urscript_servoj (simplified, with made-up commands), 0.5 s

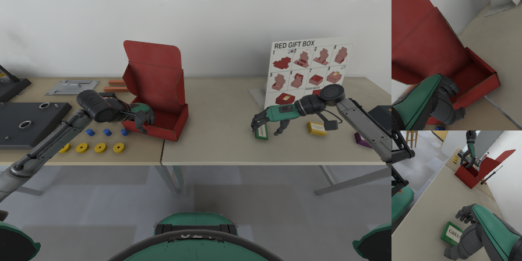R joints 28 57 -17 95 95 -79 -65, 467 -291 839, 1 5 -100, 22 97 6, 74, tips 15 2 124, 21 91 125, 4 91 125, -12 92 122, -27 93 108. L joints 25 52 -25 126 41 -75 29, 469 191 868, 0 -1 -100, -96 27 0, 35, tips 15 -22 124, 21 -72 125, 4 -71 125, -12 -73 122, -27 -74 109. Torso joints 233. Base. Head 0 45. Camera 139 0 1276, 60 0 -80, 0 -100 0
right: servoj([0.4806, 0.9882, -0.3052, 1.6569, 1.6602, -1.3824, -1.1328])
right: rq_move(58)
right: set_thumb([0.015, 0.002, 0.124])
right: set_index([0.021, 0.091, 0.125])
right: set_middle([0.004, 0.091, 0.125])
right: set_ring([-0.012, 0.092, 0.122])
right: set_little([-0.027, 0.093, 0.108])
left: servoj([0.4370, 0.9063, -0.4345, 2.2029, 0.7076, -1.3079, 0.5070])
left: rq_move(163)
left: set_thumb([0.015, -0.022, 0.124])
left: set_index([0.021, -0.072, 0.125])
left: set_middle([0.004, -0.071, 0.125])
left: set_ring([-0.012, -0.073, 0.122])
left: set_little([-0.027, -0.074, 0.109])
set_torso([0.233])
set_base([0.000, 0.000, 0.0000])
set_head([0.0010, 0.7850])

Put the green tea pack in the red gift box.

right: rq_move(57)
right: set_thumb([0.015, 0.003, 0.124])
right: set_middle([0.004, 0.092, 0.125])
right: set_little([-0.027, 0.092, 0.108])
left: rq_move(204)
left: set_thumb([0.015, -0.029, 0.124])
left: set_index([0.021, -0.062, 0.125])
left: set_middle([0.004, -0.063, 0.125])
left: set_ring([-0.012, -0.063, 0.122])
left: set_little([-0.027, -0.064, 0.109])
set_base([0.000, 0.000, 0.0002])
